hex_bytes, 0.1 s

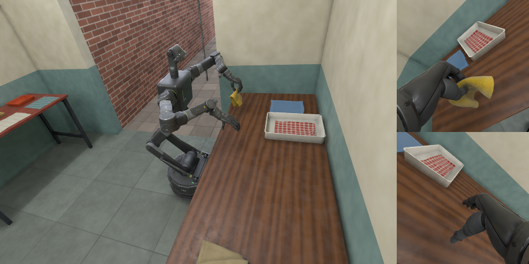R 105 844 1187, 15 99 1, 94 -14 -31, 93, tips 15 -7 124, 21 100 126, 4 101 125, -12 102 121, -28 101 104. L 207 777 1587, 7 100 -7, -92 9 38, 6, tips 16 -39 124, 21 -60 125, 4 -59 125, -12 -54 122, -27 -56 109. Base. Camera 986, -8 58 81, 99 13 0

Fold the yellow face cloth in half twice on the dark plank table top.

8017FC7FD80080080007E8008008008008008008008008008008008008008008007FF8057FD800800800FFF8008008008008008008008008008008008008008008007008057FD
